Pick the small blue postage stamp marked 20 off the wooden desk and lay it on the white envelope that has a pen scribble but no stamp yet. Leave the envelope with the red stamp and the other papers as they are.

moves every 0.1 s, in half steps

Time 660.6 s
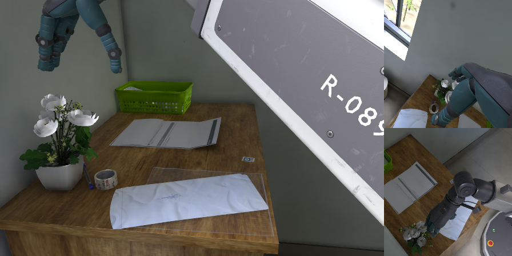C521 R457515363500600500401500514093t515490622i521603619m504605623r487605619l472601598e498477346

R498500500
Rm500499500
Ri498500500m500485501r500493502l500498501
Ri496500500m500461494r500464501l501481507
Ri495500500m501442477r501442485l504457503
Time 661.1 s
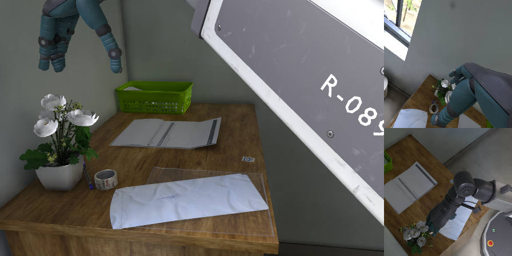C521 R457515363500600500401500514087t515490622i519603619m504579622r487585623l472591603e498477346

Rm502448465r503438464l509439482
Rm502469470r504460461l509450468
Ri499500500m501488483r503482471l507473470
Rm501496493r501495487l503492483
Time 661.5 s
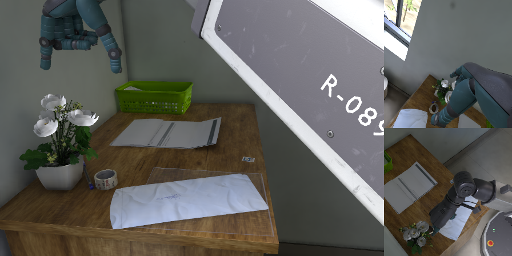C521 R457515363500600500401500514065t515490622i516603619m506537589r491532582l481534575e498477346

Rr500498494
R509506505500502502500t500504500i500497501l501499497
R526512512501504504500t500508500i500494502r500500498
R550522521503506508500t500510500i499491503
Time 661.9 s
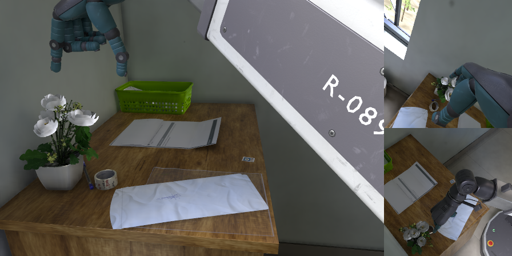C521 R460517365498600501401498516057t515495622i516599620m506536587r491531579l481532571e501479346

R569530530504506510500t500502500i500499500
R582538536504508510500t500501500i500499500m500500499r500500498l501500499
R589540539504508510500t500501500i500499500m500501500r500500499l501500500
R591542541504508510500t500504500i500497501
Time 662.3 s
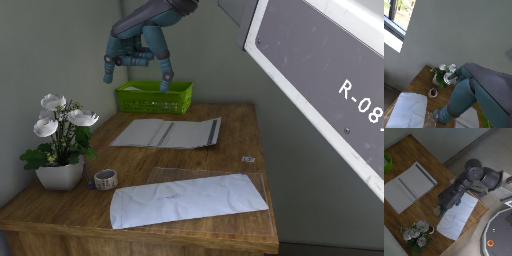C521 R478525373489599503403489521053t515499622i515596621m506536586r491531578l482532570e518488348

R591540541503508508500t500505500m500500501
R591542539503508508500t500502500i500496501
R591542539503508508500i500495501m500499499l501500500
R591544539504508510500t500501500i500499500m499500500
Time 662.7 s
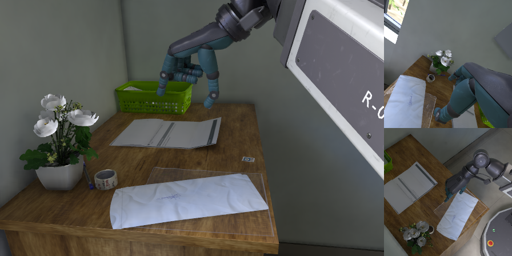C521 R495533381484598506405483525048t515502622i516592622m506536587r491531578l482532570e536497352

R591544539504508510500t499500500i500498500m499500500
R589546539503508508500t500501500i500501500
R587550539503508508500t500501500i500499501
R585554537503508508500i499500500m501500500
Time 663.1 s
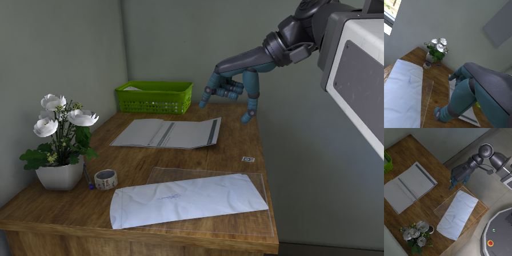C521 R517544391475596509409474531047t515503622i516592622m506536587r491531578l482532570e554508356

R584558536503508508500
R580564534503508508500
R576570533504508510500
R565566528504510510500
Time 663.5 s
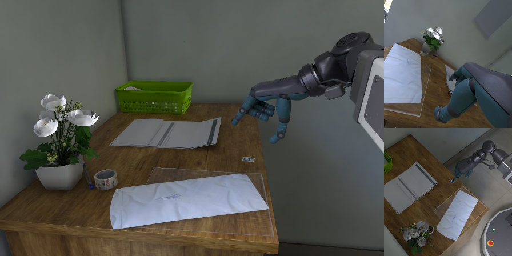C521 R533558398468594513413466535046t515503622i515592622m507536587r491531578l482532570e570521360

R554556522503510508500i501500500
R539540514503508506500
R526528510503504504500
R513514506502502502500
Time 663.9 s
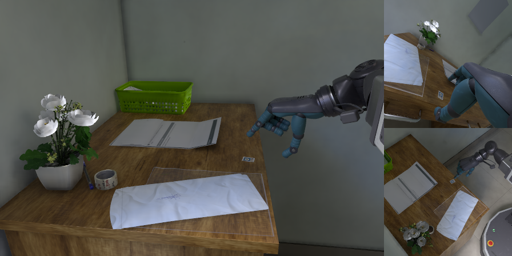C521 R541566402465592516416461539046t515503622i516592622m507536587r491531578l482532570e578531361

R504506501
hold
hold
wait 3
R496498499
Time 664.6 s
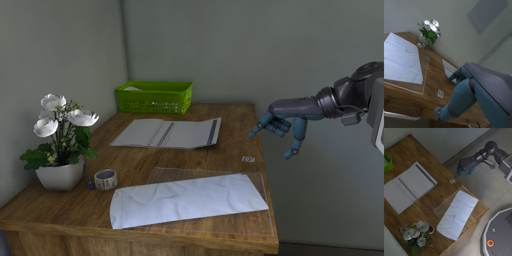C521 R541567402465592516416461539046t515503622i516592622m507536587r491531578l482532570e579532361

hold
hold
R498504502
R498534516
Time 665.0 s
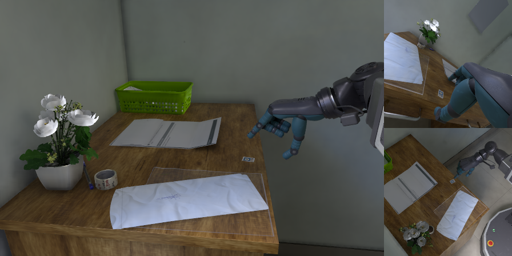C521 R541567402465592516416461539046t515503622i516592622m507536587r491531578l482532570e579532362

R500564526
R499560520
R499536508
R498514500
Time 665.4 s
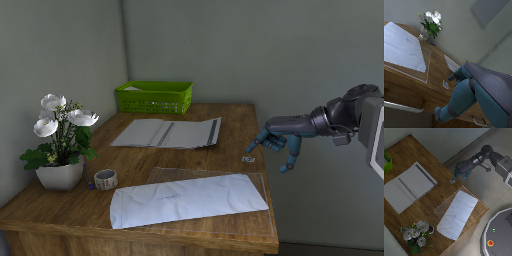C521 R541578406465592516416461539046t515503622i516592622m507536587r491531578l482532570e579541366

R498502498500500500500
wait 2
R500500498
R500504498
R500508498
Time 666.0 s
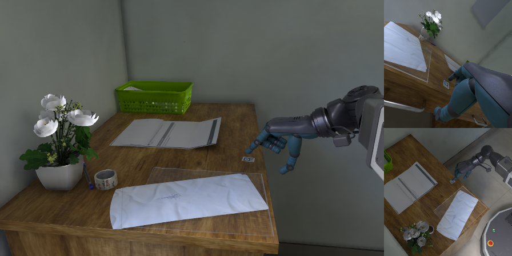C521 R541579406465592516416461539046t515503622i516592622m507536587r491531578l482532570e579542365

R500512500
R500512500500502500500
R500508498
R498506498
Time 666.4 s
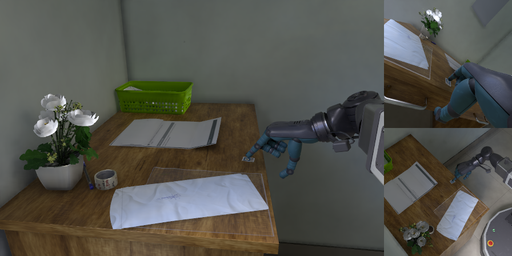C521 R541581405464592516417461539046t515503622i516592622m507536587r491531578l482532570e579544365

R498506500
R498506500
R500506500
R498506498
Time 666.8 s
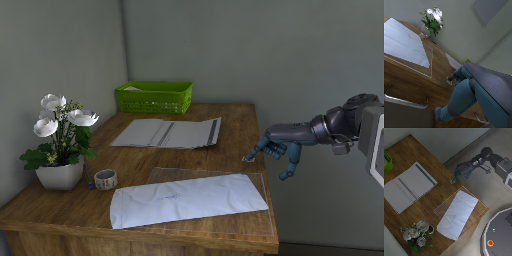C521 R542582406464592517417461539046t515503622i516592622m507536587r491531578l482532570e579545365

R498506498
R498506498
R498498500i500499500
hold
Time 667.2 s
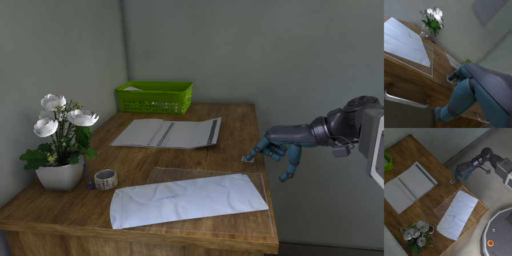C521 R542583405464592517417460539047t515503622i515593621m507536587r491531578l482532570e579545365

hold
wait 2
Ri500499500
R500500500
R506502499
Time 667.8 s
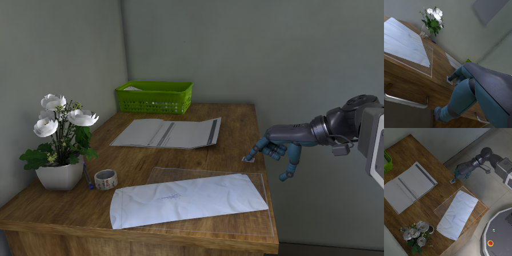C521 R542583406464592517417461539046t515503622i515592621m507536587r491531578l482532570e579545365

R512502496i500498501
R519502495i500497501
R526500496i500497501
R528500496i500498500
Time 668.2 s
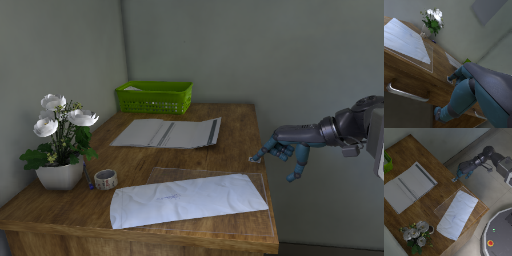C521 R546583405464592517417461539046t515503622i515592622m507536587r491531578l482532570e583545365

R522500497i500498500
R516502498
R512500498i500497500
hold
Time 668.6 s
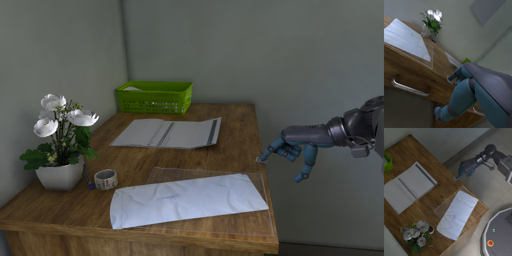C521 R550583404464592517417461539046t515503622i515592621m507536587r491531578l482532570e586546364

Ri500494501
hold
Ri500494501
hold
R496502499i500494501
R492500499i500493501
R492498501i501492501
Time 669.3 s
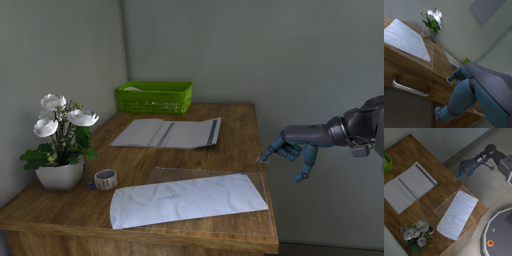C521 R549583404464592517417460539045t515503622i514590622m507536587r491531578l482532570e586545364

R494494501i501492501
R494488501i502493501
R494486499i501494501
R496490499i500502500
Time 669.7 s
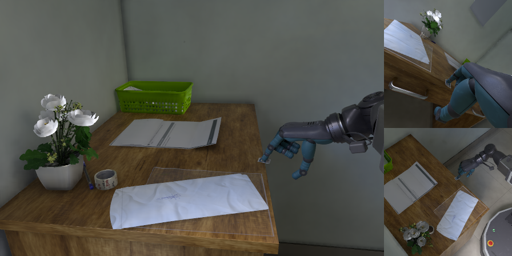C521 R549581405465592516417461539041t515503622i516582623m507536587r491531578l482532570e585544364

Ri499508499
R498498500i499510499
hold
R498498500t500501499i500501498
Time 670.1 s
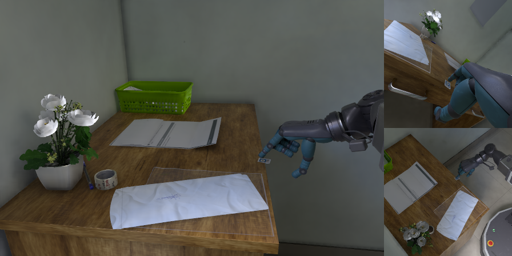C521 R548580405465592516417461539045t515503622i515591622m507536587r491531578l482532570e585543364

R496498503503500506500t500506492i500494492
R493498505505500509500t500510486i500491487
R491498505506500511500t501512486i501490485
R491500505506500511500t501510490i502490489
